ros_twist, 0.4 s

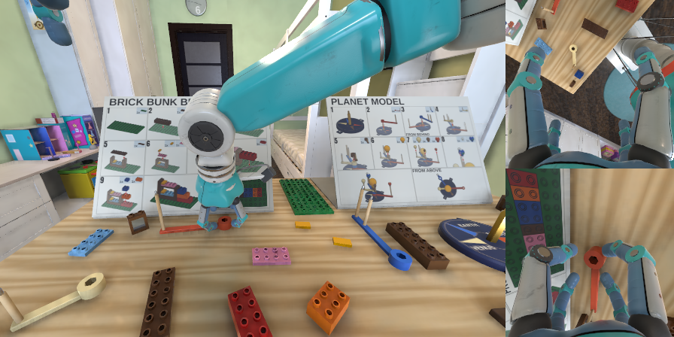R 506 83 32, 38 5 -92, -78 55 -29, 45, tips 0 -29 123, 29 0 123, 0 29 123, -29 0 123. L 310 201 318, -1 1 -100, 0 -100 -1, 126, tips 0 73 123, 73 0 123, 0 -73 123, -73 0 123. Base. Head 3 20. Camera 183 5 257, 93 5 -35, 5 -100 0

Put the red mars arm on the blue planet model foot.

right_twist: {linear: {x: 0.000, y: 0.001, z: -0.032}, angular: {x: 0.00, y: 0.00, z: 0.00}}
right_gripper: {position: 0.046}
right_thumb: {thumb_x: 0.000, thumb_y: 0.000, thumb_z: 0.000}
right_index: {index_x: 0.000, index_y: 0.000, index_z: 0.000}
right_middle: {middle_x: 0.000, middle_y: 0.000, middle_z: 0.000}
right_ring: {ring_x: 0.000, ring_y: 0.000, ring_z: 0.000}
left_twist: {linear: {x: 0.000, y: 0.000, z: 0.000}, angular: {x: 0.00, y: 0.00, z: 0.00}}
left_gripper: {position: 0.126}
left_thumb: {thumb_x: 0.000, thumb_y: 0.000, thumb_z: 0.000}
left_index: {index_x: 0.000, index_y: 0.000, index_z: 0.000}
left_middle: {middle_x: 0.000, middle_y: 0.000, middle_z: 0.000}
left_ring: {ring_x: 0.000, ring_y: 0.000, ring_z: 0.000}
cmd_vel: {linear: {x: 0.000, y: 0.000}, angular: {z: 0.000}}
head: {pan: 0.00, tilt: 0.00}
